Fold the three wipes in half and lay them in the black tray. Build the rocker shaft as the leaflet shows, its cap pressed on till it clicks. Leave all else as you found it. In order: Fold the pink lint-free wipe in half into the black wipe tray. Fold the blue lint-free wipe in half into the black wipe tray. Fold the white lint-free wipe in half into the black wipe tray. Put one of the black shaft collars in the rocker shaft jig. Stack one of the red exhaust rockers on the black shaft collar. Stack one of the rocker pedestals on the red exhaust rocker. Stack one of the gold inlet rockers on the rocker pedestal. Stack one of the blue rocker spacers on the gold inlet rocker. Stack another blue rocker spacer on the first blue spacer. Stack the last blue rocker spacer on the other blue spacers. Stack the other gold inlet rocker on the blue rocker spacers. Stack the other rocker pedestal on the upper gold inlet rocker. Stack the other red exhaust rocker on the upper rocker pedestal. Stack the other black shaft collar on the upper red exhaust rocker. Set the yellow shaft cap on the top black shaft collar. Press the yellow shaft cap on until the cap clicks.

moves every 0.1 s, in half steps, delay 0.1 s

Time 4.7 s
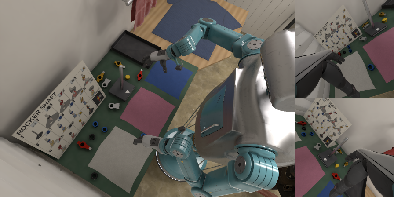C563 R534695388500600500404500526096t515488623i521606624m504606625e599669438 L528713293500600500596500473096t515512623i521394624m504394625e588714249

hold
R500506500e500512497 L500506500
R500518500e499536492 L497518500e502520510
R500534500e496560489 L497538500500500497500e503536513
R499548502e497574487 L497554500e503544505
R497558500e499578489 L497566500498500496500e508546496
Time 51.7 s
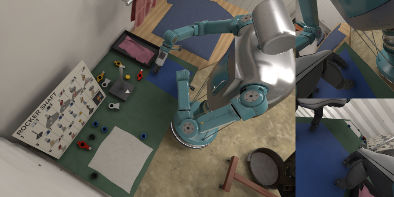C563 R548751427495600502453499412049t515515624i521579625m504578625e618714488 L586751405496600503452501412047t515484625i521421626m504423626e580713313

Rt500504500i501495500m500495500 Lt500496500m500506500
Rt500505500m500495500 Lt500496500i500501500m500506500
Ri500495500m500495500 Lt500495500m500506500
Rt500505500i500495500m500495500 Lt500495500m500506500
Rt500505500i500495500m500495500 Lt500495500m500506500
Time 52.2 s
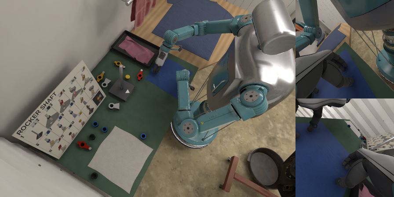C563 R549751427495600502452500412041t515517624i521575625m504570625e618714488 L586751405496600503452501412037t515478625i521421626m505432626e580713313

Rt501505500i500494500m500495500 Lt500494500m500506500
R500506503t501506500m500495500 L500506500t500493500i500501500m500506500
Rt500506500i500493500m500495500 Lt500492499m500506499
Rt500506500i500493500m500495500 Lt500491499m500506500
Rt500506500i500492499m500495500 Lt500491499m500505500
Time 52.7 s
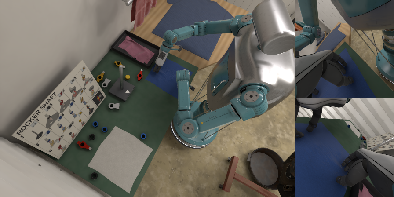C563 R548751426495600502453499412030t515522625i521572626m504562625e617714488 L586751404495600502453500412030t515476626i521420626m505441625e580713313

Rt500506500i500490499m500495500 Lm500505500
Rt500506500i500490499m500495500 Lt500494500m500506500
Rt500506500m500495500 Lm500505500
Rt500507499i500492499m500495499 Lt500492499m500506500
Rt500509499m500494500 Lt500491499
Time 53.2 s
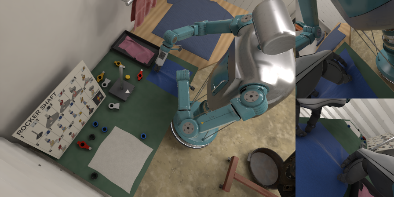C563 R548751427495600502453500412016t515529625i521564626m504555626e617714488 L586751404495600502453500412019t515470626i521421626m505450626e580713313

Rt500508499i500498499m500495500 Lt500490499
Rt500505500m500495500
Rt500505500 Lt500489498
Rt500505500 Lt500487498
Rt500505500 Lt500487498
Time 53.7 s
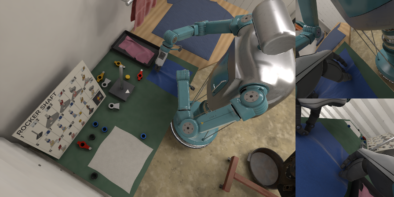C563 R548751427495600502453500412001t515539625i521562625m504547626e617714488 L586751404495600502453499412015t515467626i521421626m505454626e580713314

Rt500506499
Rt500507499 Li500502499m500500499
Rt501509497i499496499m500497498 Lt502480492i500511498m500504497
Rt502521491i499488496m501493496 Lt503468486i500518497m500508495
Rt504531484i499481493m501489494 Lt504465482i500519496m501511494
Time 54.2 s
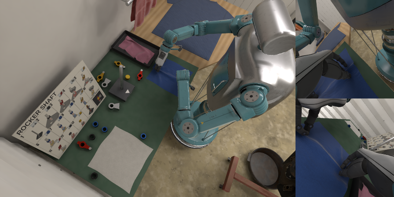C563 R549751427495600503453500412000t515541625i521561625m504547626e617714489 L586751404495600502453499412005t515459626i521425625m504454625e580713314

Rt503530484i499481492m501489494 Lt502479487m501508495
Lt502482489m501503498
Rm500494496 Lt502482489i499515496
hold
hold
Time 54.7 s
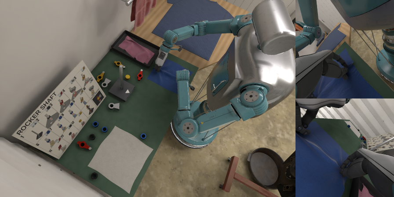C563 R548751427495600502453499412000t516546623i521560625m505542623e617714488 L586751405495600503452500412000t517444620i521430624m505463620e580713314

hold
R500504503 L498500499
R500500503 L498496499
R500492503 L500490500
R500484500 L502482501
R498478499 L502478501
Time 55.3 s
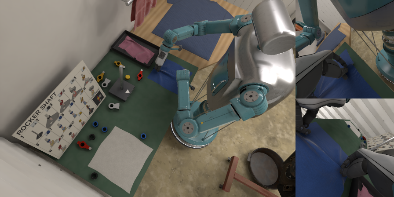C563 R548749427495600502453500412000t516547623i521560625m505542623e617714488 L586750404495600502452500412000t517444620i520430624m505463620e580713314

R498476499 L500476500
R500472500497500503500 L500474500503500500500
R500470503492502507500 L500472500504500501500
R502468504486502511500 L498468499507500501500
R502468504479502516500 L498466499510500500500
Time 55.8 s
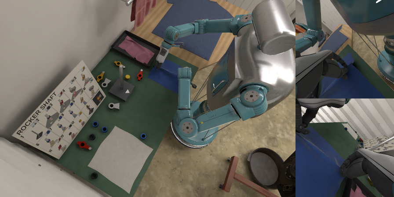C563 R548742427492600499452495412000t516547623i521560625m505542623e617712490 L586743405495600505453502412000t517444620i520430624m505463620e578711314

R501464506476502520500 L500464497513500500500
R502462507476502520500 L500460497513500500500
R502458507475502521500 L498456496512498502500
R502456507475502521500 L497454497512498502500
R501452508476502520500 L497452497511500499500
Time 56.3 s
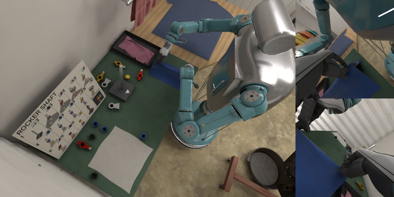C563 R548732427474594478454468417000t516547623i521560625m505542623e626714496 L586732404494599515453511412000t516444620i520430624m505463620e578708310

R501450508476502520500 L495448496511500499500
R502448510476504520500 L495444496512500502500
R502446510476502520500 L497442497512500502500
R501448508478502518500 L497444497512498502500
R501454508479502516500 L495450496510498500500
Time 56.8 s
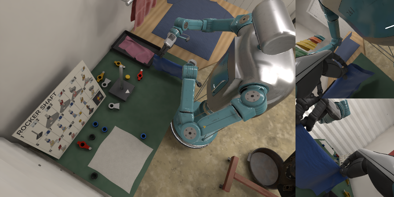C563 R548717429458582460460444427000t516547623i521560625m505542623e634716499 L585717404493596526453520414000t516443620i520430624m505463620e576704307

R501462506484502513500 L495460496508500499500
R501472506490502510500 L498470499506500499500
R500486503493500505500 L500484500
R500496500
L500500500
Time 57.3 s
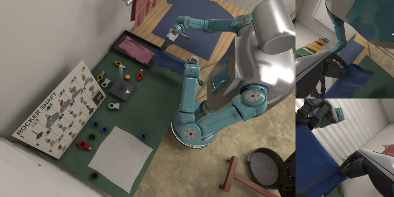C563 R548710430451573452465433435000t516547623i521560625m505542623e637717500 L584709403493595531454524415000t516443620i520430624m505463620e575701306

hold
hold
hold
hold
hold
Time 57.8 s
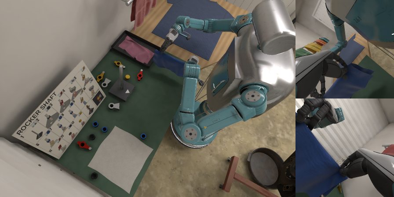C563 R548710430451573452465433435000t516547623i521560625m505542623e637718499 L584709403493595531454524415000t516443620i520430624m505463620e575701306

hold
hold
hold
hold
hold
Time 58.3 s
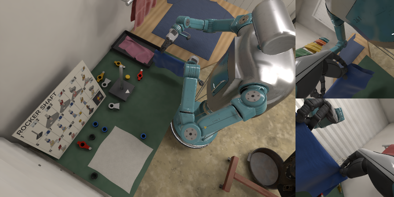C563 R548710430451573452465433435000t516547623i521560625m505542623e637718499 L584709403493595531454524415000t516443620i520430624m505463620e575701306

hold
hold
B501500500
B509497500
B523492500
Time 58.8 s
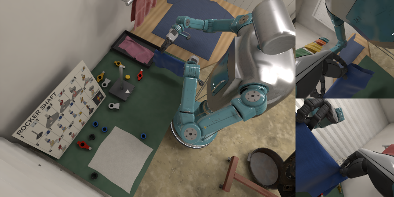C563 R548709430451573452465433435000t516547623i521560625m505542623e637718499 L584709404493595531454524415000t516443620i520430624m505463620e575701306

B537488501
B545486501
B543487500
B533490500
B516495500
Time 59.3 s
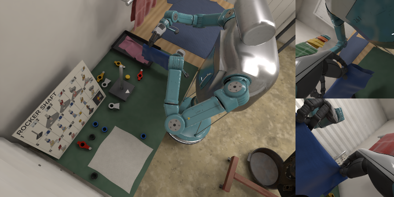C563 R528710441451573452465433435000t516547623i521560625m505542623e620718509 L565710414493595530454524414000t516443620i520430624m505463620e558701316

hold
hold
hold
hold
hold
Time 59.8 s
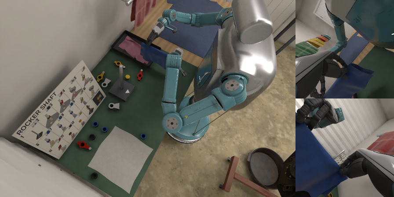C563 R527710441451573452465433435000t516547623i521560625m505542623e616717511 L563709415493595531454524414000t516443620i520430624m505463620e554701318

hold
hold
hold
hold
hold
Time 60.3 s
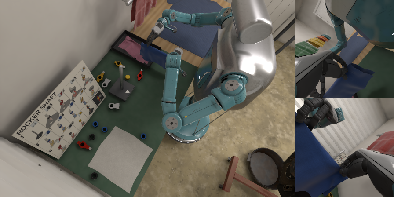C563 R527710442451573452465433435000t516547623i521560625m505542623e616718511 L563709415493595531454524414000t516443620i520430624m505463620e554701318

hold
hold
hold
hold
R484500507 L482500509
R463500517 L463500517
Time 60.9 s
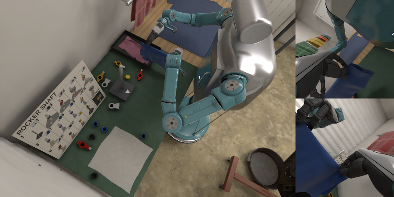C563 R527710442451573452465433435000t516547623i521560625m505542623e616718511 L563709415493595531454524414000t516443620i520430624m505463620e554701318

R443500526 L444500524
R434500531 L435500530
R434500531 L432500533
R435500530 L435500530
R439500528 L437500526
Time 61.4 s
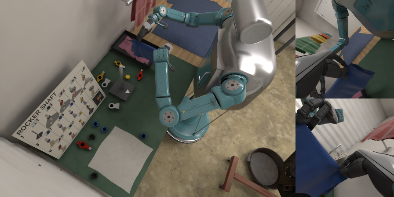C563 R511710449451573452465433435000t516547623i521560625m505542623e607715507 L548710422493595530454524415000t516443620i520430624m505463620e551700325

R441498525 L441500525
R445498523 L447500524
R450500521 L451500519
R456502519 L455500518
R459500516503502500500 L457500514
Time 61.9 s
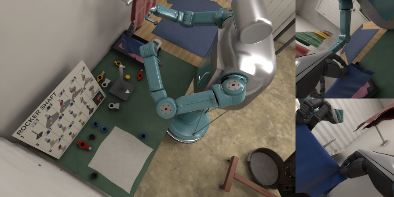C563 R497710455451573452465433435000t516547623i521560625m505542623e595711502 L533710428493595530454524415000t516443620i520430624m505463620e548697334

R460504514506502499500 L460506514499500502500
R461512513508502496500 L463512511
R467520509509500495500 L468518510497500503500
R472524506509500495500 L472524509496500502500
R482526503509500495500 L485528506496500502500
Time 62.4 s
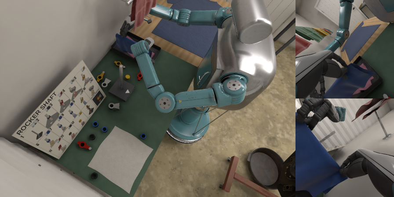C563 R487713458453577456463438431000t516547623i521560625m505542623e586704497 L523712431492595529454522414000t516443620i520430624m505463620e546695340

R490526502509502495500 L493528502497500503500
R498528499511502496500 L497530500497500503500
R500530497511500496500 L498532499496500502500
R497530497511500493500 L501530498496500502500
R497526497509500495500 L500528500
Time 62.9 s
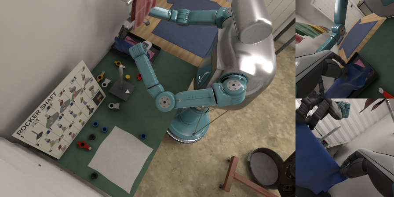C563 R486721458456582463460446426000t516547623i521560625m505542623e584703495 L522720432491596526453519414000t516443620i520430624m505463620e547697342

R502520504508500496500 L502522504
R508518512507500495500 L507518511
R512514523507500495500 L512514523503500500500
R517512529505500497500 L517512529504500498500
R518510532505500497500 L518512532504500498500
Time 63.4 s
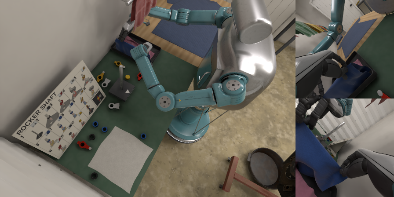C563 R487726461460586469458453422000t516547623i521560625m505542623e584702496 L523726435491596527453519414000t516443620i520430624m505463620e548700343

R516510531508500496500 L518514532504500498500
R514514527508500496500 L516516528505500497500
R515518525509500495500 L515518525505500497500
R514518524509500495500 L515520525505500497500
R513518526509500495500 L514522527505500497500
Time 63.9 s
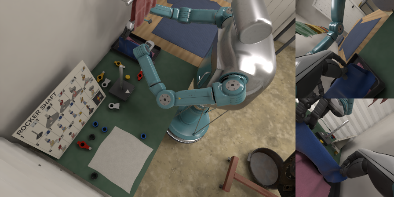C563 R492729469463590476456460419000t516547623i521560625m505542623e587703500 L528730443493595530453524415000t516443620i520430624m505463620e550703348

R513520526509500495500 L513522526507500498500
R514520524511500493500 L514522524507500498500e507510511
R514520524512500492500 L514524524505498497500
R513520526513500493500e506490515 L514524524505498497500
R512522523513500493500 L514524524508500496500
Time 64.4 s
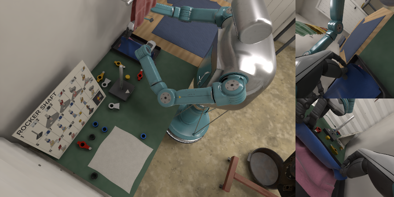C563 R495735476468594485454471416000t516547623i521560625m505542623e589702503 L531736450496593535455530416000t516443620i520430624m505463620e552706352

R511522522513500493500 L512524523508500496500
R510520519513500493500 L511524522508500496500
R509520518515500491500 L510526519505500497500
R509520515515500491500 L512524520505500497500
R507518513513500493500 L510522519504500498500
